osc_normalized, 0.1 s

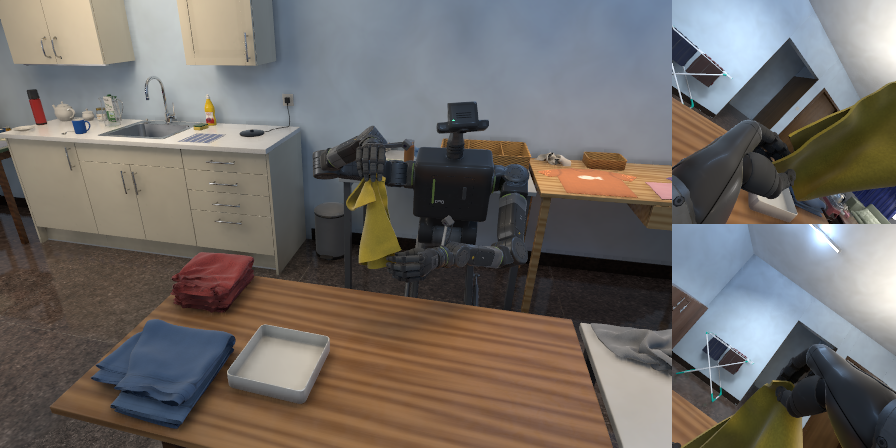R 671 -200 459, 75 13 -64, 63 11 77, 1, tips 15 44 122, 20 61 126, 4 60 126, -13 54 122, -27 55 109. L 702 -154 244, 21 -98 0, -95 -21 -21, 13, tips 15 -34 124, 21 -61 125, 4 -63 125, -12 -62 122, -28 -64 110. Base. Camera 1762 -29 843, -88 -23 -42, -24 97 -2

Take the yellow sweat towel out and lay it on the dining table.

[0.000, 0.000, 0.000, 0.000, 0.000, 0.000, 1.00, 0.000, 0.000, 0.000, 0.000, 0.000, 0.000, 0.000, 0.000, 0.000, 0.000, 0.000, 0.000, 0.000, 0.000, 0.000, 0.000, 0.000, 0.000, 0.000, 0.000, 0.000, 0.90, 0.005, -0.055, -0.016, 0.000, 0.027, -0.009, 0.000, 0.011, -0.006, 0.000, 0.000, 0.000, 0.000, 0.000, 0.000, 0.000, 0.000, 0.000]
